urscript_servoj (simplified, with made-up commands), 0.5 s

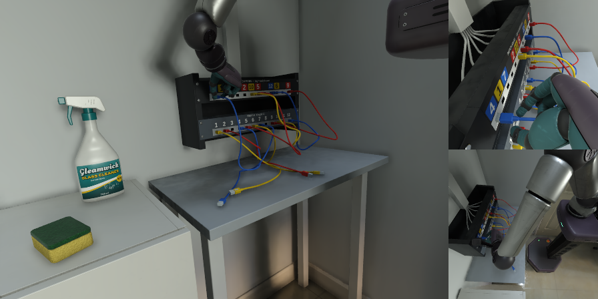R joints -29 56 13 89 105 -71 20, 595 172 1046, 70 -9 -71, -13 -99 -1, 6, tips 15 31 124, 18 60 125, 7 45 62, -10 43 56, -22 42 50. Torso joints 850. Base. Camera -40 586 1031, 82 -53 -20, -56 -83 -8
servoj([-0.5002, 0.9734, 0.2213, 1.5454, 1.8301, -1.2315, 0.3547])
rq_move(238)
set_thumb([0.015, 0.031, 0.124])
set_index([0.018, 0.060, 0.125])
set_middle([0.007, 0.045, 0.062])
set_ring([-0.010, 0.043, 0.056])
set_little([-0.022, 0.042, 0.050])
set_torso([0.850])
set_base([0.000, 0.000, 0.0000])

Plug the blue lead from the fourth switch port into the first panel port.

servoj([-0.5001, 0.9735, 0.2215, 1.5448, 1.8304, -1.2316, 0.3531])
rq_move(254)
set_thumb([0.015, 0.036, 0.125])
set_index([0.015, 0.058, 0.126])
set_middle([0.007, 0.044, 0.074])
set_ring([-0.010, 0.040, 0.067])
set_little([-0.021, 0.039, 0.059])
set_base([0.000, 0.000, -0.0002])
